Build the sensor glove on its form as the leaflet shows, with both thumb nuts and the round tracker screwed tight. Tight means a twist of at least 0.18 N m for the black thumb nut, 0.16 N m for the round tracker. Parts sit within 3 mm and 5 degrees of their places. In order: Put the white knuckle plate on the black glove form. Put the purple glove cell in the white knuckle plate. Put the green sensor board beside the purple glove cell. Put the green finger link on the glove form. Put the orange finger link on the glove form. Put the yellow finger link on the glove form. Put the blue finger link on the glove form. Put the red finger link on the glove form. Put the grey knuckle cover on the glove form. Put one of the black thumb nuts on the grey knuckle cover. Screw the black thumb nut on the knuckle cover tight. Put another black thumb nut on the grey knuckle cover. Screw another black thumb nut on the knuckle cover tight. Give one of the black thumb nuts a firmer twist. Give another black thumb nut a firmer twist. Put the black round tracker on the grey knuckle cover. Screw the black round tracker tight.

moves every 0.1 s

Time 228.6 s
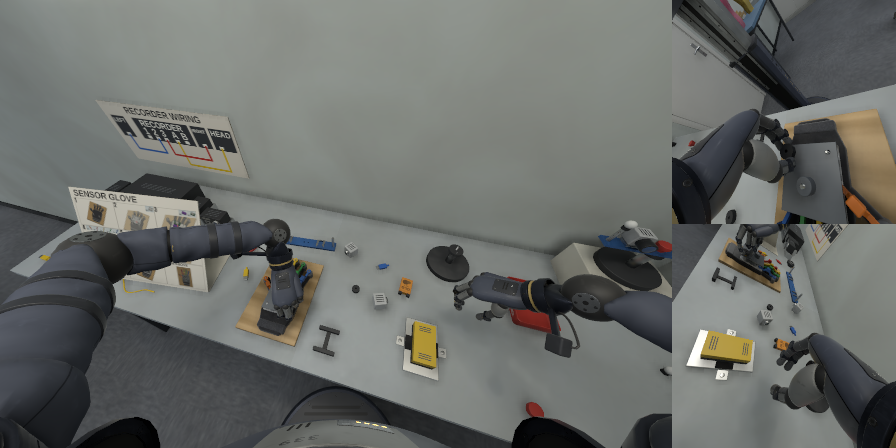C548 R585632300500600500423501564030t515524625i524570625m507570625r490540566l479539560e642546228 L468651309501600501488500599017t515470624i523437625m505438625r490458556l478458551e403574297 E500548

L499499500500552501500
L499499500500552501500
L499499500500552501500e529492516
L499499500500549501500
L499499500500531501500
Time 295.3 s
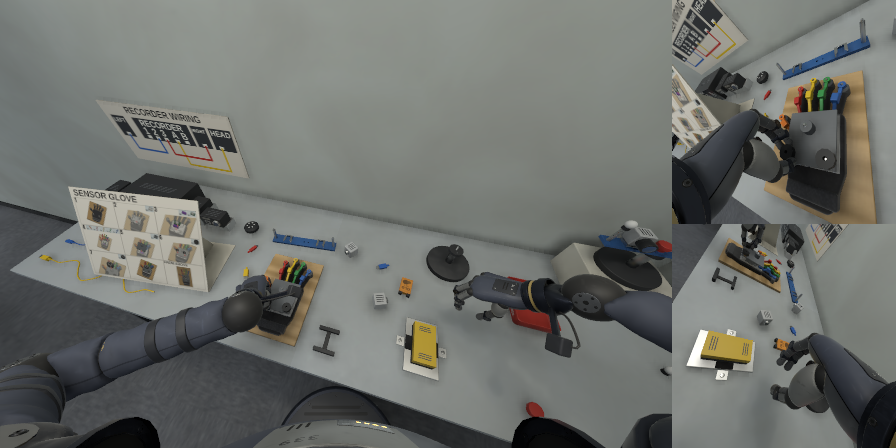C548 R585632300500600500423500564030t515524625i524570625m507570625r490540566l479539560e642546228 L453651314500600500527500404018t516471624i524438625m506437625r490460564l479460558e385598256 E500548

L499500500500550500500t501486496r500500497l501500498
L499500500500551499500t500486496i499505498m500507497r500500497l501499498
L500500500500547499500t499487496i499506498l501499498
L500500500500542499500r500500497l500500498
L500499500500538499500t498487496l500500498e493473512
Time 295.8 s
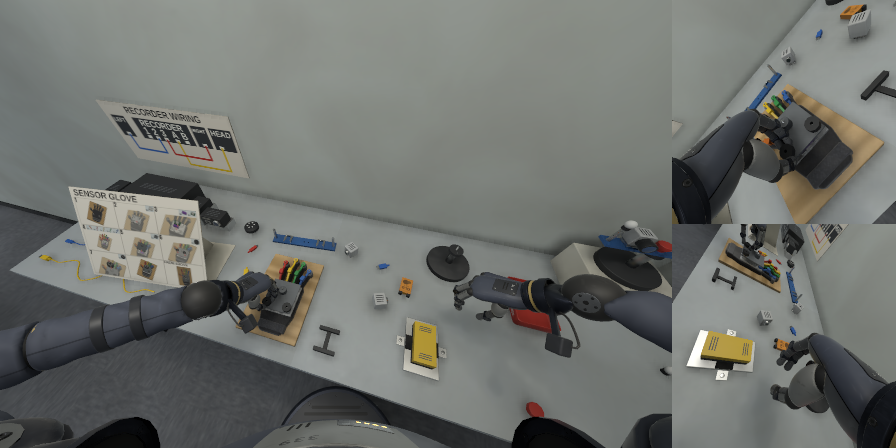C548 R585632300500600500423501564030t515524625i524570625m507570625r490540566l479539560e642546228 L453652313499600500442500419017t517470624i524438625m506437625r490460560l479460554e373578254 E500548

L500499500500533499500r500499497l500500498
L500499501500529500500e499476520
L500499501500529500500t499488497i499505499l500499498
L499500501500529500500t499487496r499499498
L499500501500530500500e506494517
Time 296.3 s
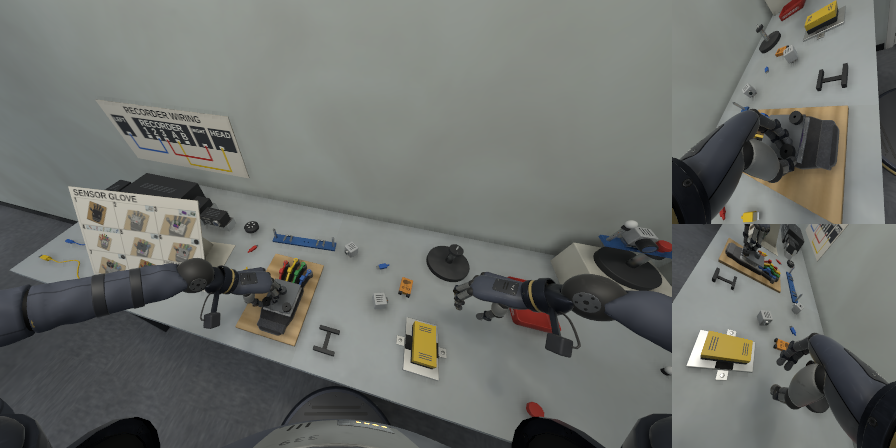C548 R585632300500600500423501564030t515524625i524570625m507570625r490540566l479539560e642546228 L453651313500600500407500464017t516470624i524438625m506437625r490459557l479459551e373567264 E500548

L500500501500531500500t498487496i499506498r500499499
L500500501500534500500r500498499
L500499500499543500500
L500499500499550500500
L501500501499552500500e526507534
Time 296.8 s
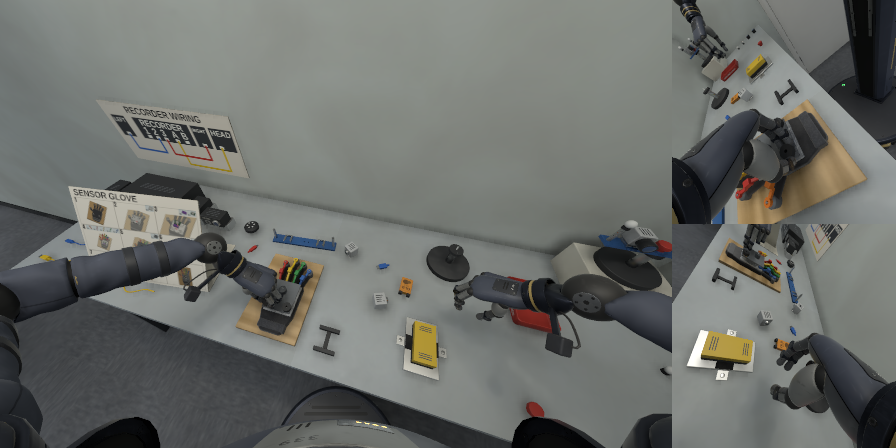C548 R585632300500600500423501564030t515524625i524570625m507570625r490540566l479539560e642546228 L453651313500600500407500537017t516469624i524437625m506437625r490457556l478459551e381570276 E500548

L501499500500552500500
L501499500500553500500
L501499500499553501500e533502532
L501499500500553501500
L501499500500553501500e532499526
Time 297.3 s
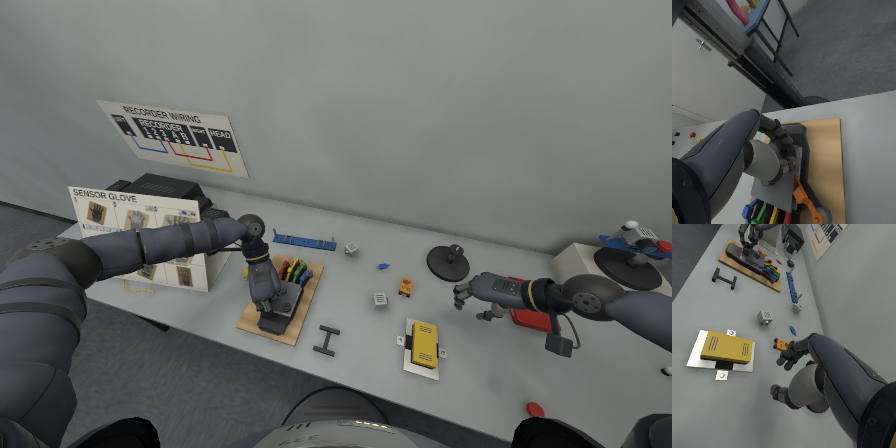C548 R585632300501600500423501564030t515524625i524570625m507570625r490540566l479539560e642546228 L453651313501600500481500598017t516469624i524438625m506437625r490457556l478459551e397572293 E500548

L501499499500552501500
L500499499500552501500e526494519
L500499499500553501500
L501499499500544501500
L501499499500523501500
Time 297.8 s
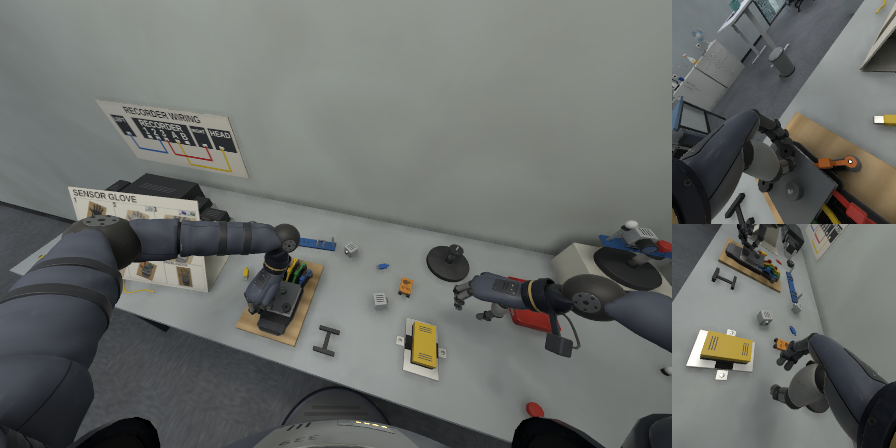C548 R585632300500600500423501564030t515524625i524570625m507570625r490540566l479539560e642546228 L453651313501600500568500573017t515470624i524438625m506437625r490457556l478459551e408569302 E500548

L500499499500507501500
Lt497489497i499505499m500507498
Lt497492498i499503499m501505498
Lt498495499i500502500m500503499
Lt500499500i500500499m500501500
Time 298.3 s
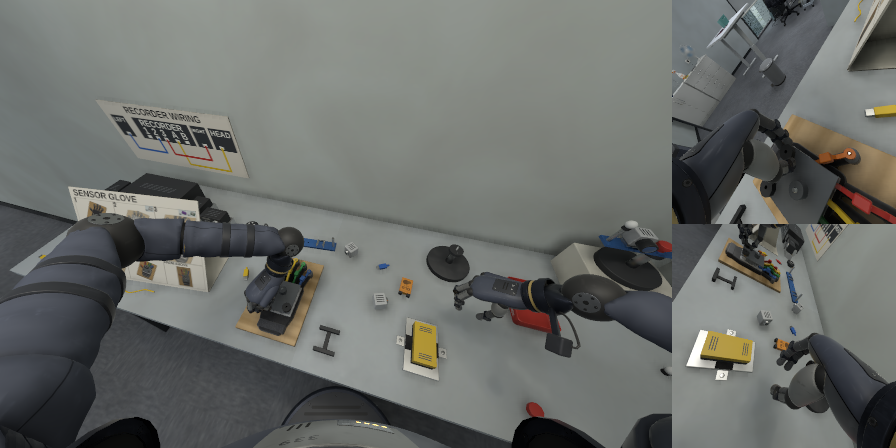C548 R585632300500600500423501564030t515524625i524570625m507570625r490540566l479539560e642546228 L453651313500600499573500569019t515471625i524438625m506436626r490457556l478459551e409569302 E500548

Lt501500500i500499500m499499500
L500500500t501502500i500497500m500497500
Lt500503499i500496500m500496499
Lt500504500i500495500m500495500r500501501l500501501
L500500500501492500500i500496500r500501502l501502503
L500500500501471500500t500502500m500498500r500502506l500502505
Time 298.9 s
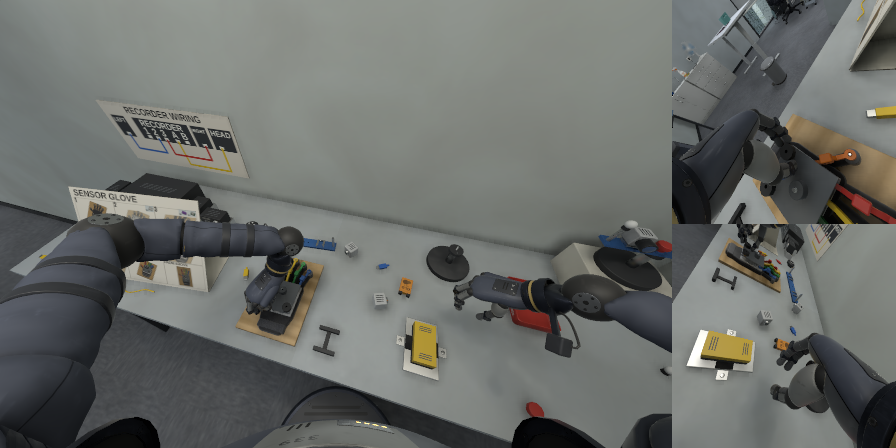C548 R585632300500600500423501564030t515524625i524570625m507570625r490540566l479539560e642546228 L453651314500600500569500572029t515475624i524432625m506431625r490458557l478460552e409569302 E500548

L500500500500455500500r500501504e485505490
L499500500500450499500i500499500r500501507
L499500500500449499500r500501505l501500502
L499500499500449500500r500501503e473503479
L500500500500449500500r500500501l501500502
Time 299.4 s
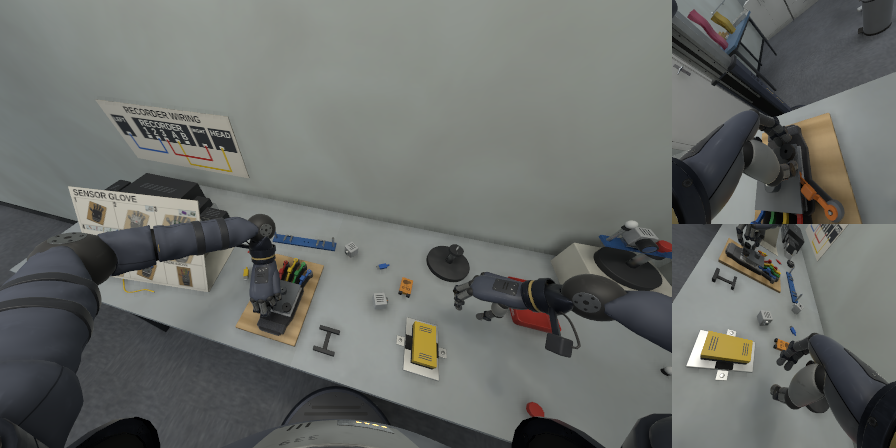C548 R585632300500600500423501564030t515524625i524570625m507570625r490540566l479539560e642546228 L453651313499600500483500599031t515476624i524430625m506430625r490460565l479461557e398572294 E500548

L500500500500449499500r500500501l500500502e469499473
L499500500500449499500
L500499500501449499500
L500500499501449499500l500500501e470492465
L499500499500449500500
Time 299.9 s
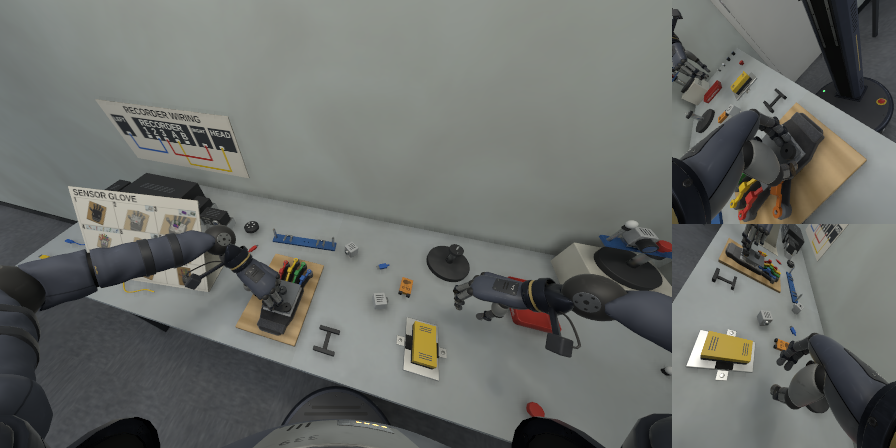C548 R585632300500600500423501564030t515524625i524570625m507570625r490540566l479539560e642546228 L453651314500600500409500541031t515476624i524430625m506430625r490460566l479461559e382570277 E500548

L500499500500452500500
L501500499501459499500
L500500499501465500500
L500500499501468500500
L501500500501469499500e493506481
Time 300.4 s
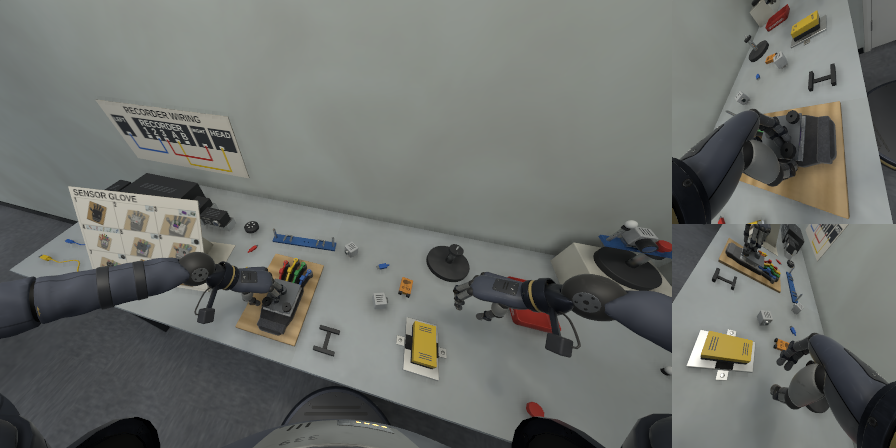C548 R585632300500600500423501564030t515524625i524570625m507570625r490540566l479539560e642546228 L452651314499600500406499466030t515476624i524430625m506431625r490460566l478461560e373567265 E500548

L501500499500470499500e495518476
L501500500500469500500e498524476
L500500500500466501500e502526479
L500500501500462500500
L500500501501459500500
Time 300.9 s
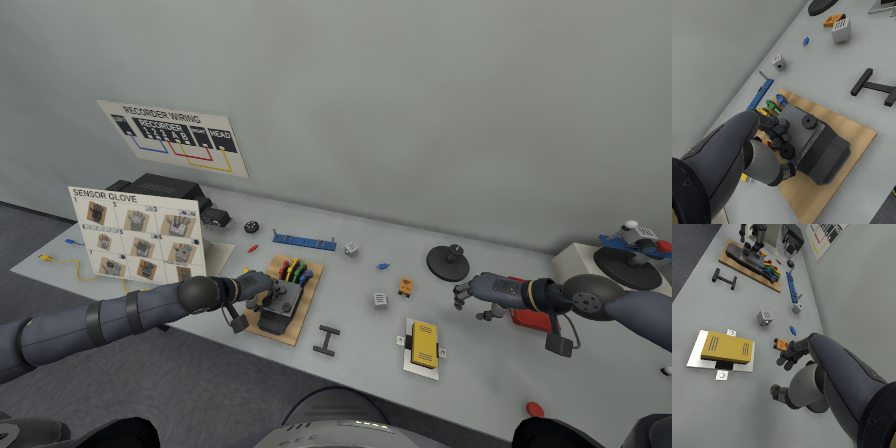C548 R585632300500600500423501564030t515524625i524570625m507570625r490540566l479539560e642546228 L453651313500600499444499417031t515476624i524430625m506430625r490460566l478461560e373579253 E500548

L500500501501454501500
L500500501500450501500
L501500501500449501500
L501500500500455501500e534541510
L501500499500474501500
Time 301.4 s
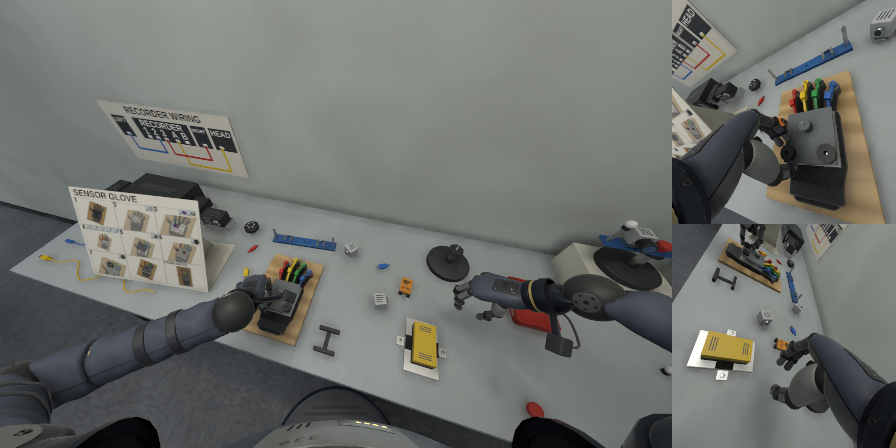C548 R585632300500600500423501564030t515524625i524570625m507570625r490540566l479539560e642546228 L453651314501600500530500405031t515476624i524430625m506430625r490460566l478461560e386600254 E500548

L500500499
hold
hold
hold
Lt500499500i500501500m500501500
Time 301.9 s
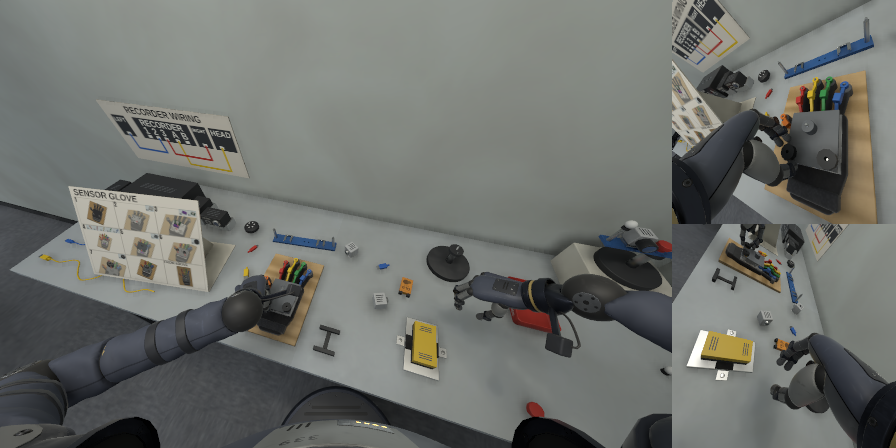C548 R585632300500600500423501564030t515524625i524570625m507570625r490540566l479539560e642546228 L453651314500600500536500407031t515476624i524430625m506430625r490460566l478461560e388602255 E500548

Lt500496500i500504500m500505500
hold
L500500500t500496500i500504500m500505500
Lt500496500i500504500m500505500
Lt500501500i500504500m500505500
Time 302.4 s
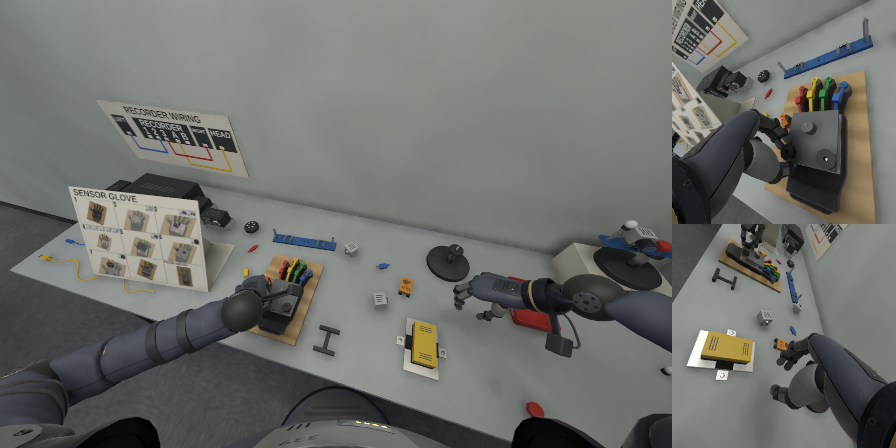C548 R585632300500600500423501564030t515524625i524570625m507570625r490540566l479539560e642546228 L453651314500600500536500407021t515472624i524436625m506437625r490460566l478461560e388602255 E500548

Li500504500m500505500
L500500500500504500500t500496499i500501500m500501499
L500501500500522500500t501489498i499502499m500502498r500500498l500500498
L500501500500541500500t501484496i499504498m500504497r500500497l501500497
L500500499500550500500t501485496i499505498m500505498r500500497
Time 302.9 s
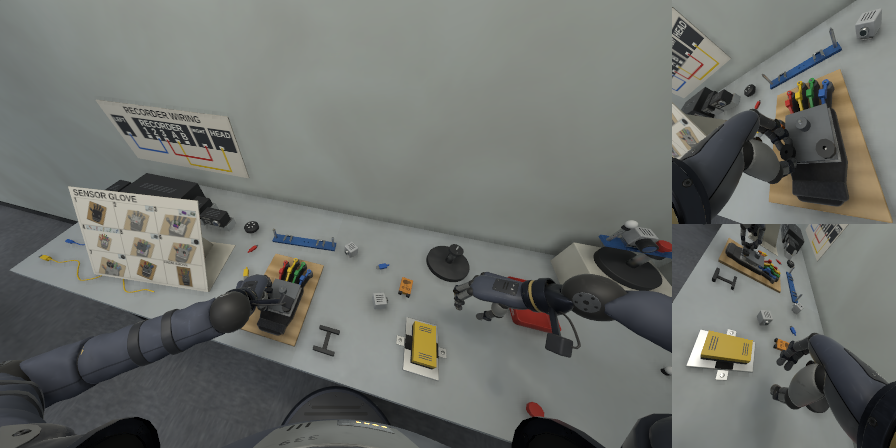C548 R585632301500600500423500564030t515524625i524570625m507570625r490540566l479539560e642546228 L453651314499600500504500400018t516471624i524437625m506439625r490460564l479461558e381594253 E500548

L500500500500551499500t500486496i499506498m500506498r500500497l501499497
L500500500499546499500i499507498r500500497
L500500500499540499500r500500497l500500498
L500500500500537499500r500500497l500500498e493472514
L500499500500534499500e497472521
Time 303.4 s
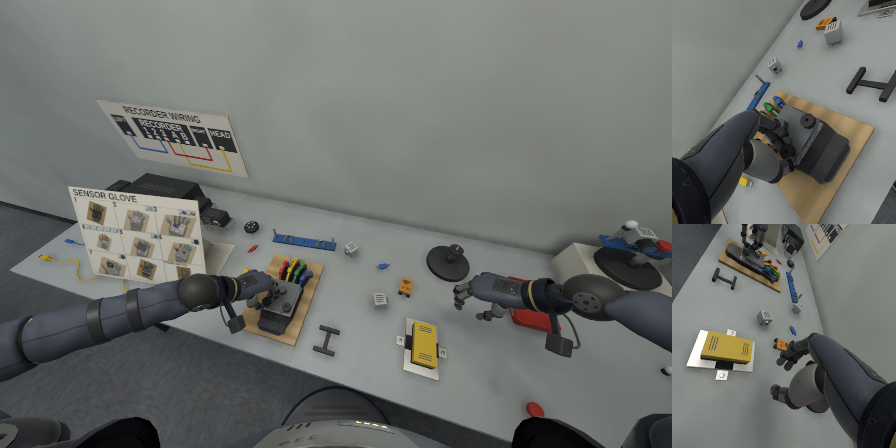C548 R585632300500600500423501564030t515524625i524570625m507570625r490540566l479539560e642546228 L453651313499600500428499430017t516470624i524437625m506439625r490460560l479460554e373575256 E500548

L500500500500531499500r500499497l500499498e500475523
L500500500500530500500t499492498i499505499m500504499l500499498
L499499500500531500500
L499500500500532500500t499490497m500505498r499499499l500499499e508499517
L500500500500532500500t499488497i499507498m500506497
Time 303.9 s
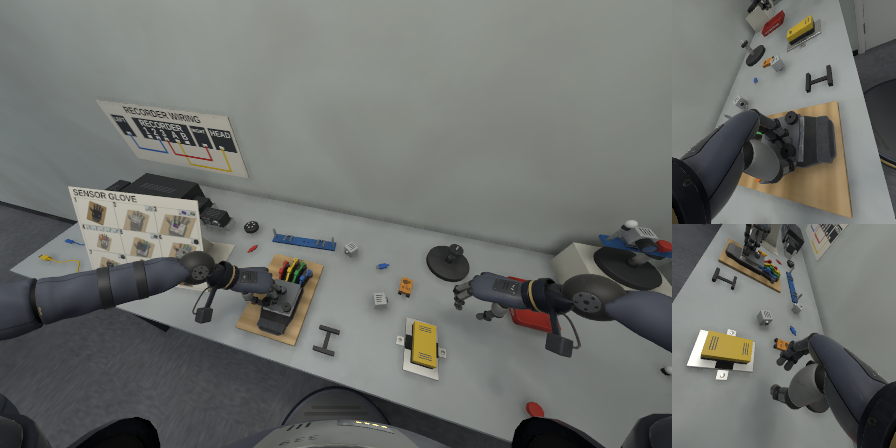C548 R585632300500600500423500564030t515524625i524570625m507570625r490540566l479539560e642546228 L452651314499600500402500482018t516470624i524436625m506438625r490459557l478459551e374568266 E500548

L500500500499538500500i499508497m500507497r500499499
L500500500499546500500r500499499
L500500500499551500500e524508533
L500500500499552500500r500499499
L500499500500552500500
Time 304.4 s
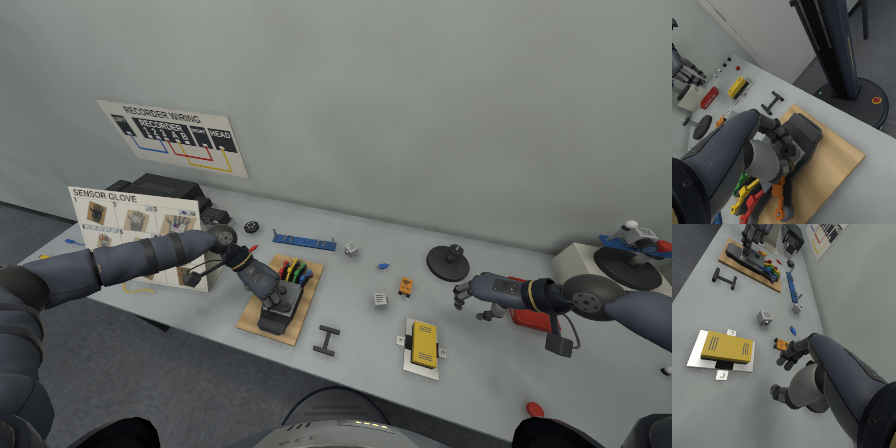C548 R585632300500600500423501564030t515524625i524570625m507570625r490540566l479539560e642546228 L453651314500600500422500563017t516470624i524437625m506438625r490458556l478458551e385572281 E500548

L500499500500552501500e532502533
L500500500500552501500
L500500500500552501500
L500499500500552501500e530493526
L499499500500552501500
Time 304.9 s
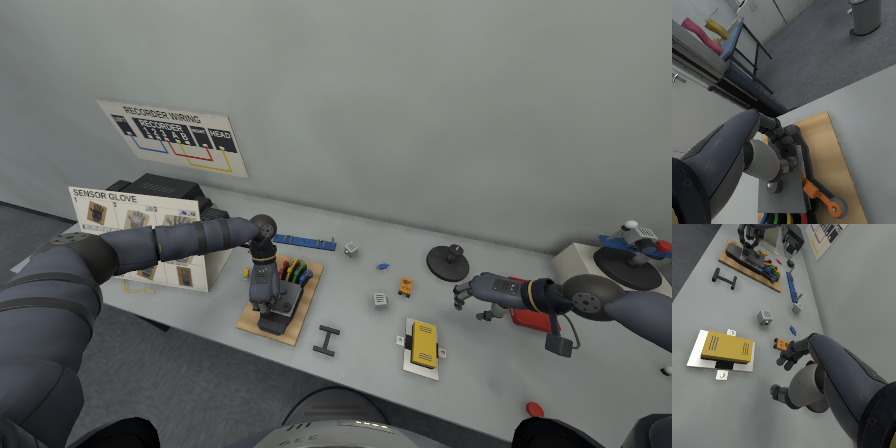C548 R585632300500600500423501564030t515524625i524570625m507570625r490540566l479539560e642546228 L453651314501600500509499600017t516470624i524437625m506438625r490457556l478458551e401571297 E500548

L499499500500552502500e525492518
L500499500500551502500t498489497i499507499m500506498
L500499500500536501500t497492497i499504499m501504498
L499500500500515500500t497492498
Lt497491497i499505498
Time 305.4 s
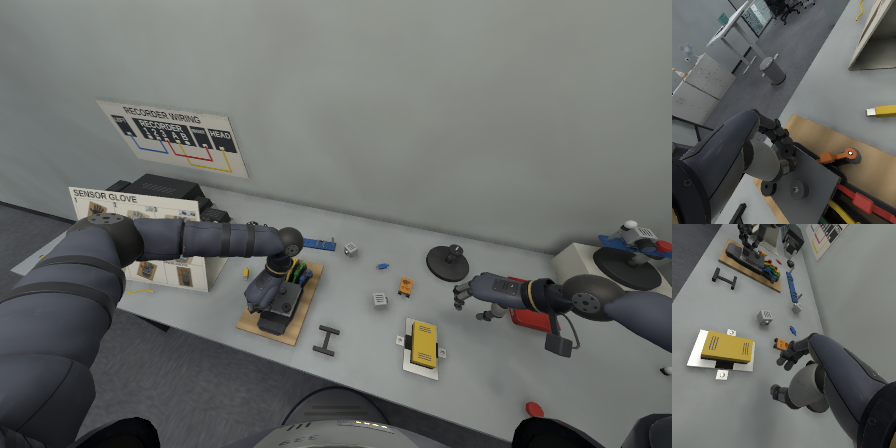C548 R585632300500600500423500564030t515524625i524570625m507570625r490540566l479539560e642546229 L453652313500600500573500569017t517470624i524437625m506439625r490457556l478458551e409569303 E500548

Lt497489497i499506498m500505498
hold
Lt499495499i499502500m500502500
Lt500501500i500499500m500499500
Lt500502500i500498500m500498500
Lt500503500i500497500m500497500
L500500501t500504500i500496500m500496500
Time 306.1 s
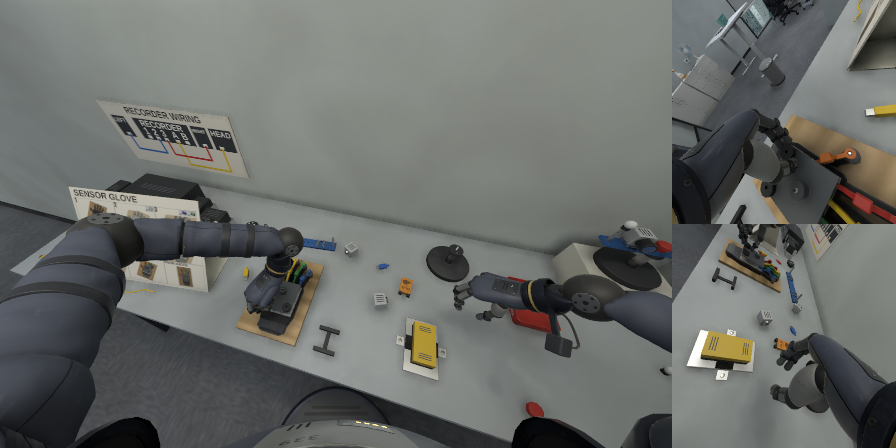C548 R585632300500600500423501564030t515524625i524570625m507570625r490540566l479539560e642546228 L453652314500600500573500569023t517473624i524434625m506436625r490457556l478458551e409569303 E500548

L500500500500499500500m501496500
L501500500500484500500
L501500499500464500500t499501500m500497500r500501502l500501501e489504493
L500500499500453500500i500499500m500498500r500503503l500501504
L499500500500451500500r500502506l500501503
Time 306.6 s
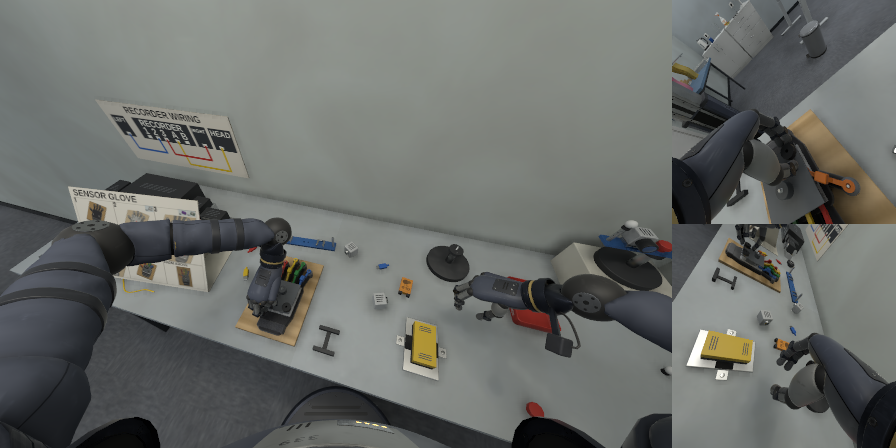C548 R585632300500600500423501564030t515524625i524570625m507570625r490540566l479539560e642546228 L453651314500600500526500597030t516476624i524431625m506431625r490459558l478459554e405570300 E500548

L499500500500451500500t499500500m500499500r500501504l501501505e476505482
L500500500500451499500i500499500l500500503
L500500500500450499500r500500502l500500503e470501475
L500500499500450499500r500500502
L500500499500451499500r500500502e469497470
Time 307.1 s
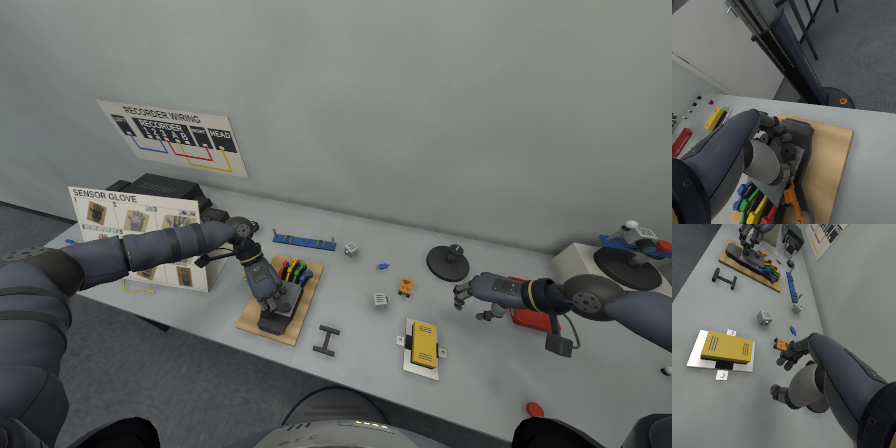C548 R585632300500600500423501564030t515524625i524570625m507570625r490540566l479539560e642546228 L453651314500600500436500577031t516476624i524430625m506430625r490460563l478460558e390572287 E500548

L499500499500451500500r500500502l501500501
L500500500501451500500r500500502
L500500500501451500500r500500502l500501501e475491468
L500500499501455499500l500501501
L500500499501460499500
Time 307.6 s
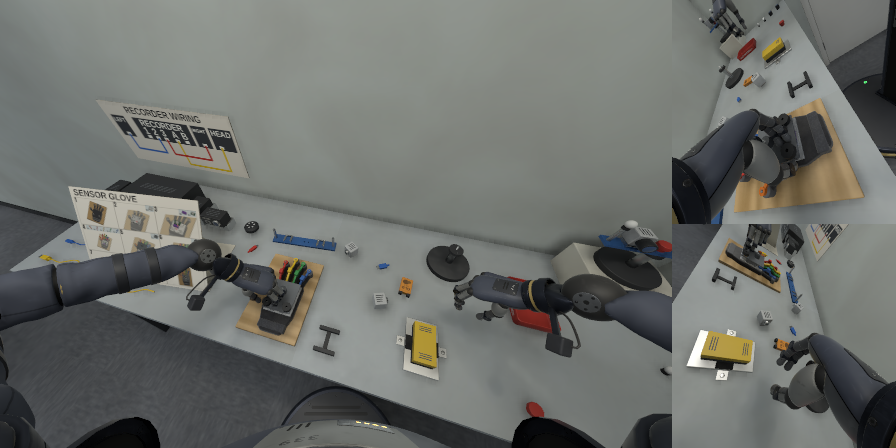C548 R585632301500600500423501564030t515524625i524570625m507570625r490540566l479539560e642546228 L453651314499600500400499498031t516476624i524430625m506430625r490460566l478461559e377568271 E500548

L500500499501464500500
L501500499500467500500
L501500498500469499500e494506482
L501500499500470499500e496517478
L501500500500469500500e498524476
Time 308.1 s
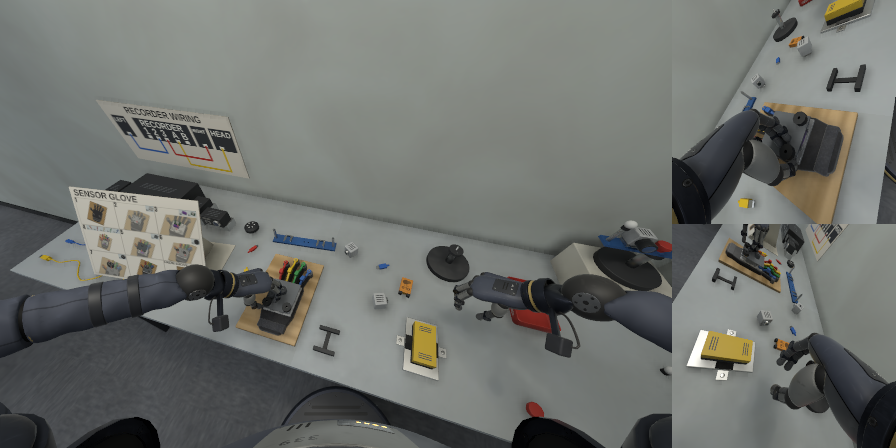C548 R585632301500600500423501564030t515524625i524570625m507570625r490540566l479539560e642546229 L453652313500600499420500441030t516476624i524430625m506431625r490460566l479461560e373570260 E500548

L500500501500466501500e501528477
L500500501501462501500
L500500501501457500500
L500500501501453500500
L500500501500451501500
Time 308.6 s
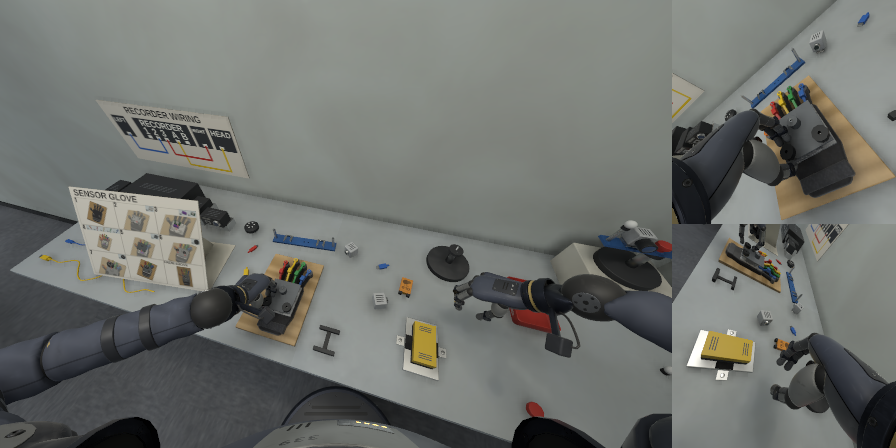C548 R585632301500600500423501564030t515524625i524570625m507570625r490540566l479539560e642546229 L453651314501600500486500401031t515476624i524430625m506430625r490460566l479461560e377586252 E500548

L500500500500452501500
L500500499500469501500e522527508
L501500499500488501500
hold
hold
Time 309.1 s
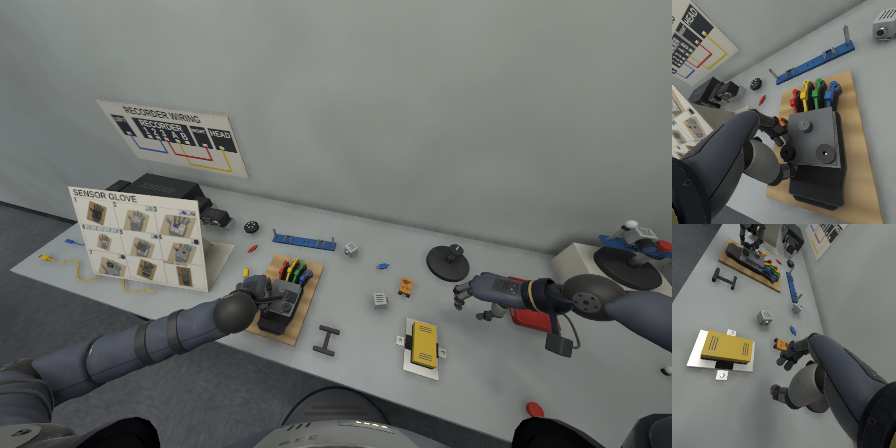C548 R585632300500600500423501564030t515524625i524570625m507570625r490540566l479539560e642546228 L453651314500600500524500403031t515476624i524430625m506430625r490460566l479461560e385598254 E500548

L499501500
hold
Lt500495500i500504500m500505500
hold
Li500504500m500505500
Lt499501500i500504500m500505500
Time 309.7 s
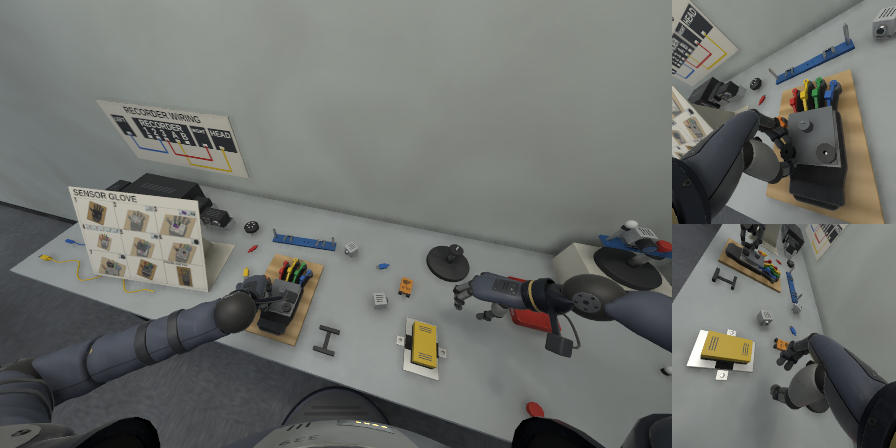C548 R585632300500600500423501564030t515524625i524570625m507570625r490540566l479539560e642546228 L453651314500600500524500403023t516473624i524434625m506435625r490460566l479461560e385598255 E500548

L500500500500501500500i500504500m500505500
Li500504500m500505500
L500500500i500504500m500499500
Lt501494499i499501500m500503499
L500500499500509500500t502482495i498507497m500508496r500500498l500500498
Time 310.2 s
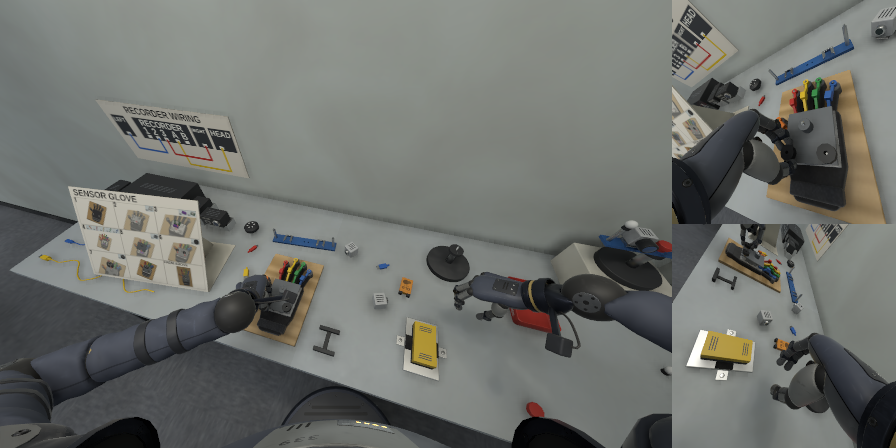C548 R585632300500600500423501564030t515524625i524570625m507570625r490540566l479539560e642546228 L453651314500600500521500402019t515473624i524438626m506439625r490460566l479461559e385598254 E500548

L501500499500529500500t503474491i498511495m499513494r500500497l501500497
L501500500499544500500t502476492i498512496
L501500500499549499500t500477492r500500497l501499497
L501499499500547499500t497478492i498512496m501510496r500500497
L501500499500542499500t495475491i498515495m501510496r500500497l500500498
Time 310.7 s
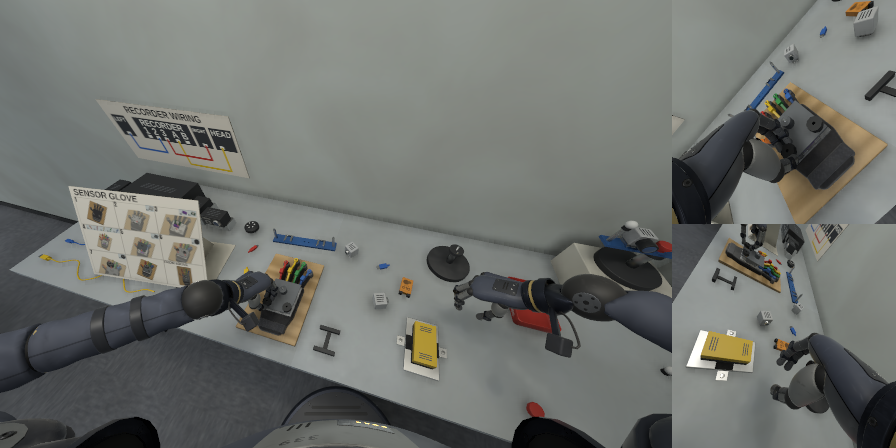C548 R585632300501600500423501564030t515524625i524570625m507570625r490540566l479539560e642546228 L453651314499600499444499417014t522469624i524437625m505442624r490460561l479460555e374581253 E500548

L502500499500538499500t494472488i498518493m501513494r500500497l500500498e494474514
L502500498500535499500t493469486i497518493m500513493l500500498
L502500498500533499500r500499497l500499498
L502500498500532500500t491469487l500499498
L501500497499534500500t488470487i498519493m500511495
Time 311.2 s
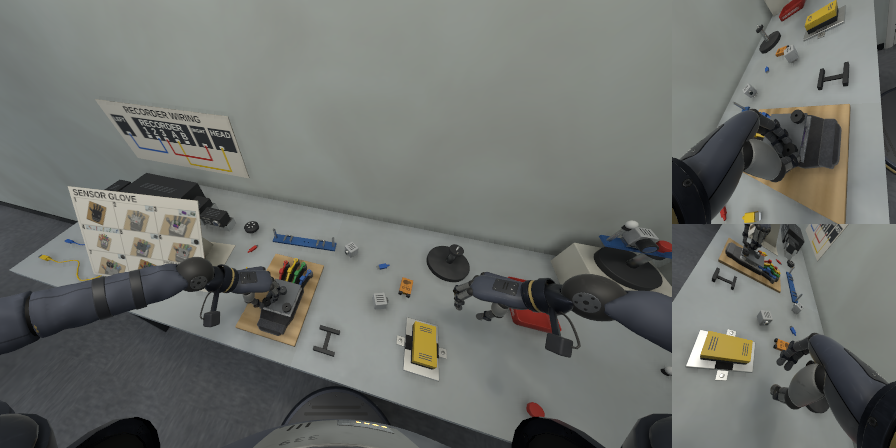C548 R585632300500600500423501564030t515524625i524570625m507570625r490540566l479539560e642546228 L452651314500600500406500466012t526468623i522437625m505444624r491459557l479459552e373571261 E500548

L501499497499537500500t486470487m500510495r499499499l500499499
L502499497500539500500t484471486i498520492
L501500496500544500500
L501499496499547500500t482471486r500498499
L500499496499532501500
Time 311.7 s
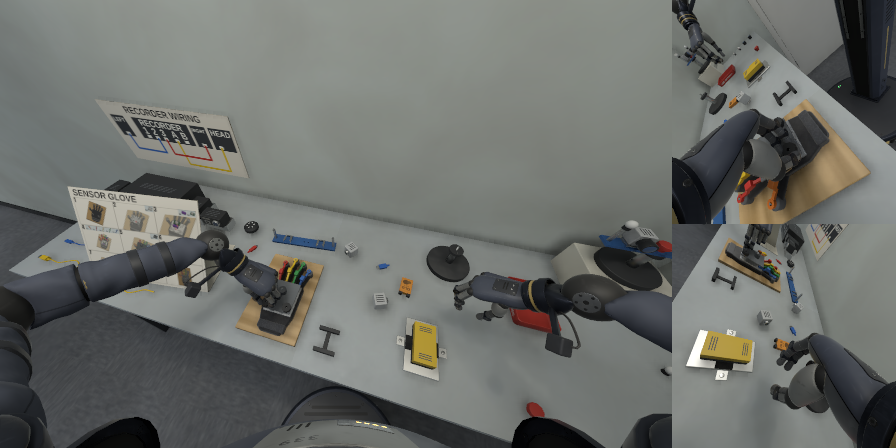C548 R585632300500600500423501564030t515524625i524570625m507570625r490540566l479539560e642546228 L453651314501600500408501538011t528467623i523436625m504446624r490457556l478458551e380575272 E500548

L500499496499514501500
hold
hold
Lt490476490i498513495m501512494
Lt495491498i499504499m501506498
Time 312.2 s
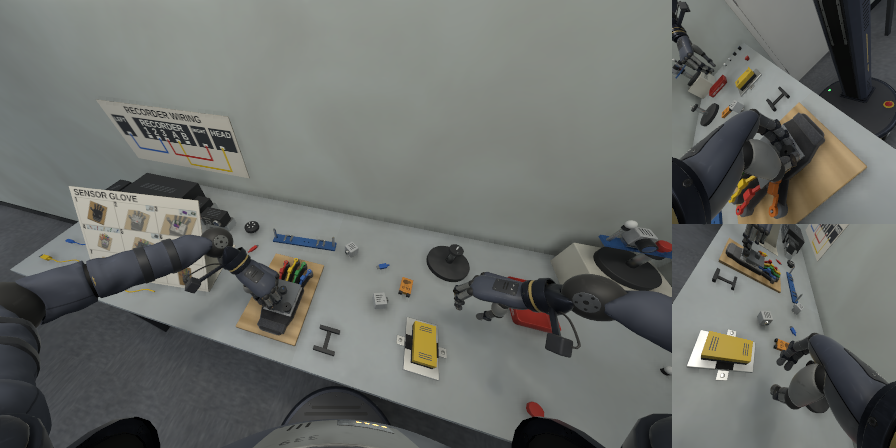C548 R585632300500600500423501564030t515524625i524570625m507570625r490540566l479539560e642546228 L453651313500600499410501544012t524467623i524439624m504440625r490457556l478458551e382576275 E500548

Lt502501500i500498501m500501500
L499499501501500500500t501502500i500497501m500499500
L499500500t500503500i499496500m500498500
Lt499504499i499496499m500497499
Lt494507500i500493499m501491499r500501502l500501503
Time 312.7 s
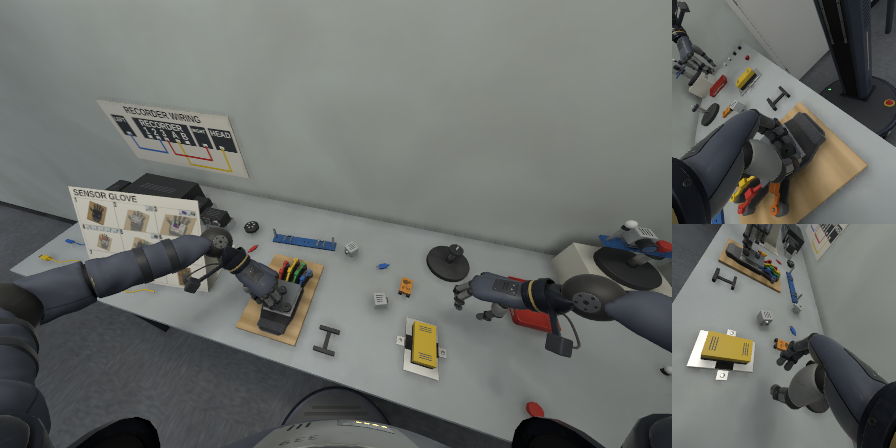C548 R585632300500600500423501564030t515524625i524570625m507570625r490540566l479539560e642546228 L453651314500600500410500544021t526471623i523433625m504437625r490457556l478458551e382576275 E500548

L500500500500497500500t492506501i500493500m501490500r500502506e499496501
L500500500500481500500t492504501i500497500m502493500r500501504l501502506
L500500500500467500500t495501501i500501501m501499501r500503504
L500500498500475500500t497500500m501501500r500502504l500500503
Lt498500500l500500502
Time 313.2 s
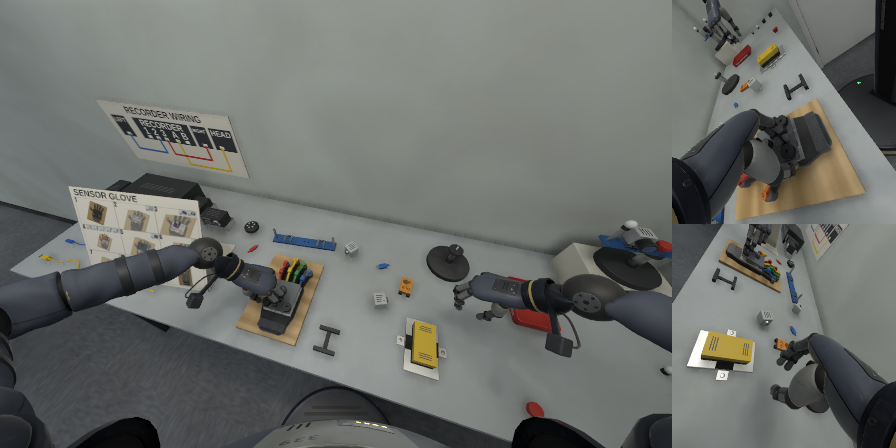C548 R585632301500600500423501564030t515524625i524570625m507570625r490540566l479539560e642546229 L453651314500600500401500511031t516476624i523430626m506430625r490461563l478460558e378573269 E500548

Ll500500502
Lr500500502
Lt499497500i500505499m500504500r500499502
Lt499496500i500506499
Lt500496500i500505500m500505500
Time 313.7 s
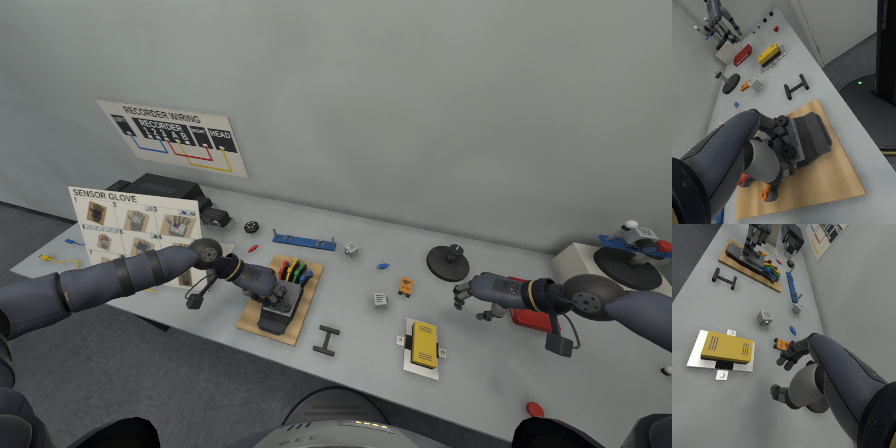C548 R585632300500600500423501564030t515524625i524570625m507570625r490540566l479539560e642546228 L453651314500600500401500511024t515473624i524435625m506434625r490460566l478461559e377573269 E500548

Lt500496500i500504500m500505500
Lt500501500i500504500m500505500
Li500501500m500505500
Lt501494499i500502499m500502499
Lt502480494i499509497m499508496r500500498l501500498
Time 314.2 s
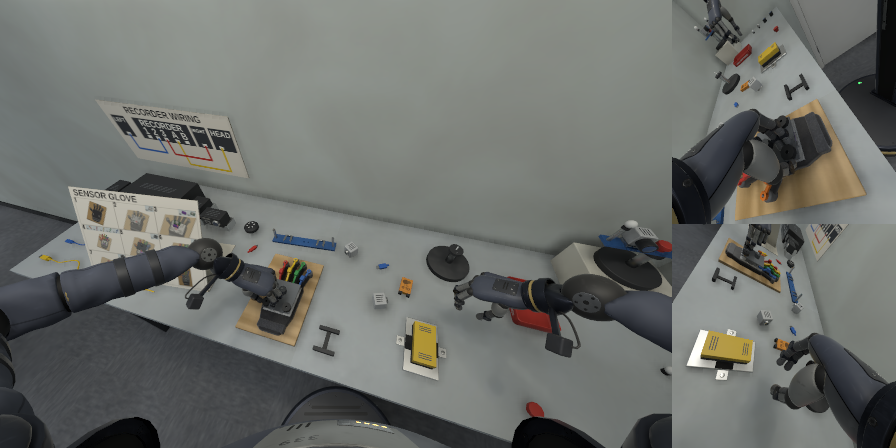C548 R585632300500600500423501564030t515524625i524570625m507570625r490540566l479539560e642546228 L453651314500600500401500511019t515472624i524437625m506438625r490460566l478461559e377573269 E500548

Lt503469489i498514495m499513493r500500497
Lt503476492i498511496m499511495r500500497l501500497
L500499500500502500500i498512496r500500497
L500499500500512500500r500500497l500500498
L500499500500522500500r500500497l500500498
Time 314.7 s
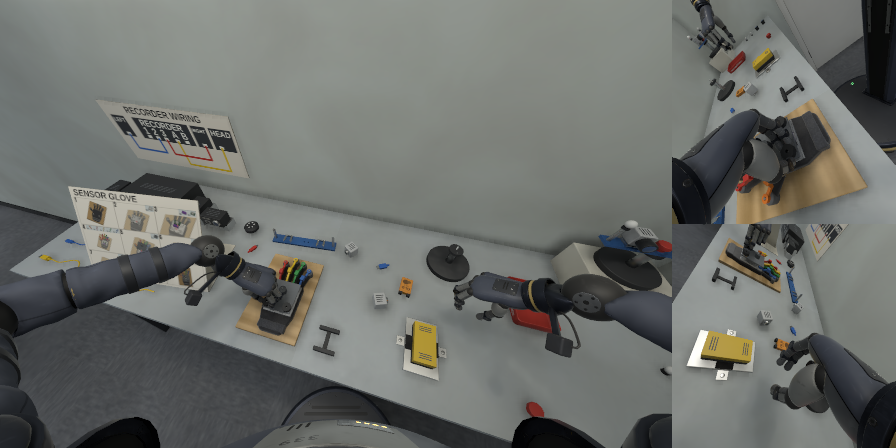C548 R585632300500600500423501564030t515524625i524570625m507570625r490540566l479539560e642546228 L453651314500600500403500524016t516470624i524438625m505439624r490460561l479460556e378574270 E500548

L500500500499526500500r500500497l500500498
L500500500499525500500
L500499499500516500500t501476491i497514495r500499497l500499498
Lt500472489i497516494m500511495l500499498
Lt501469487i497518493m500512494l500499498
Lt501468486m500513494r499499499
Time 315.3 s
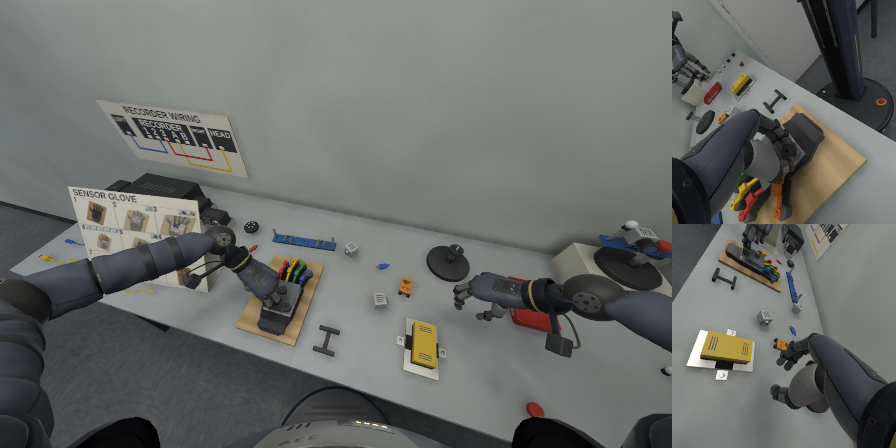C548 R585632300500600500423501564030t515524625i524570625m507570625r490540566l479539560e642546228 L453651314500600500414500551016t516470624i523437625m506440624r491459557l479459552e383576276 E500548

L499499499500502500500t501468486l500499499
L499500499500512500500r499499499e506498509
L500500499500522500500
L500500499500526500500
L499500500500525500500t501469486r500498499
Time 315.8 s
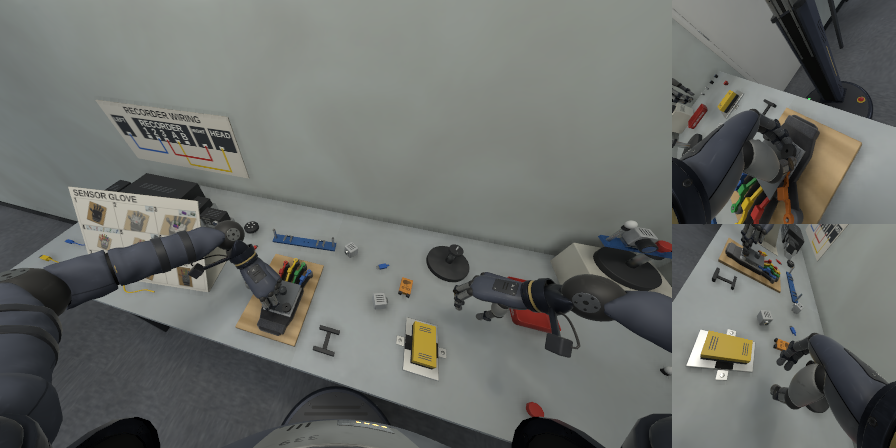C548 R585632300500600500423501564030t515524625i524570625m507570625r490540566l479539560e642546228 L453652314501600500431500572016t516469624i523437625m506440624r490458556l478458551e387577282 E500548

L499499500500516501500
hold
L499500499500501500500
Lt500469487i498519493
hold
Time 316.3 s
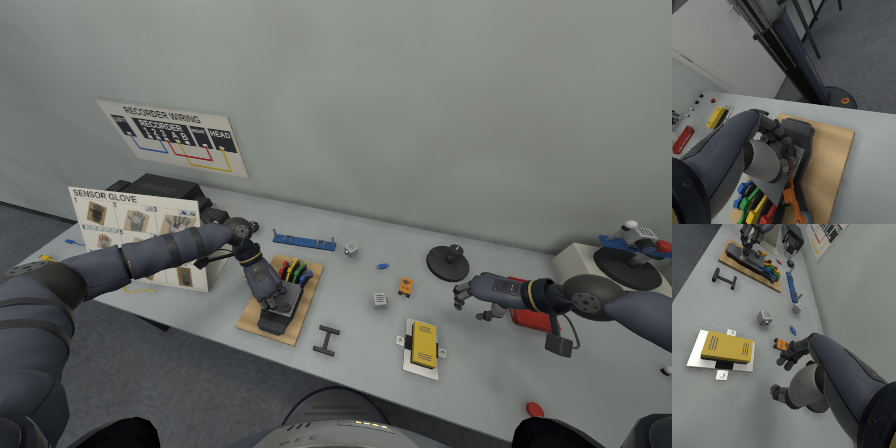C548 R585632300500600500423501564030t515524625i524570625m507570625r490540566l479539560e642546228 L453651314500600500442500581016t516469624i524437625m506440625r490457556l478458551e390577284 E500548

L499499500500501500500
L499500499500511500500
L499500499500522500500
L499500500500527501500e516497517
L499500500500525501500
